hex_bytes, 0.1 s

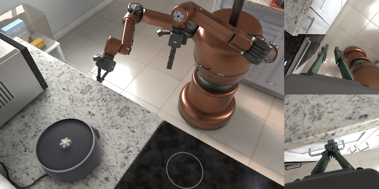R -274 978 806, -39 72 -58, -83 1 56, 0. L 136 793 813, -11 98 -14, 23 16 96, 25. Camera 1817, -1 79 61, 100 1 0

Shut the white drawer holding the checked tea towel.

7F27FF7E8800800800FF47FF8047FD7F57FA7FED11
